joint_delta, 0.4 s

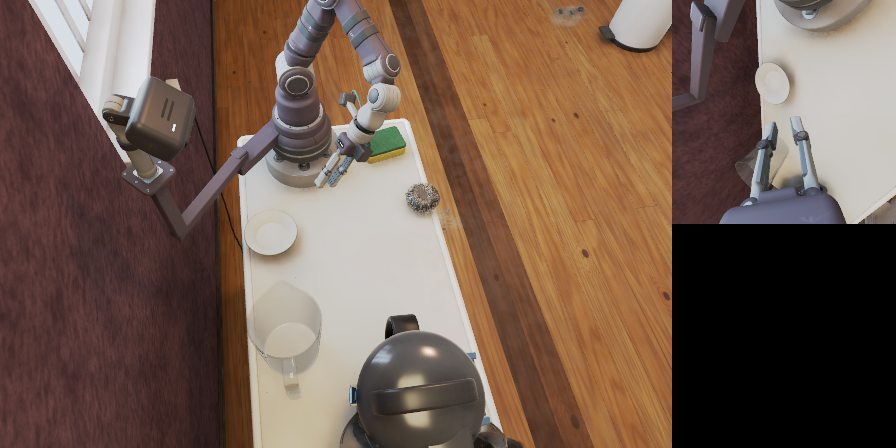R joints -46 18 -54 121 26 57 -6, 160 -110 168, -26 -44 -86, 33 79 -51, 18. Camera 487 -529 884, -31 42 -85, 80 60 0

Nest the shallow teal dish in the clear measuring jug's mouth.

R664804670507358346825500
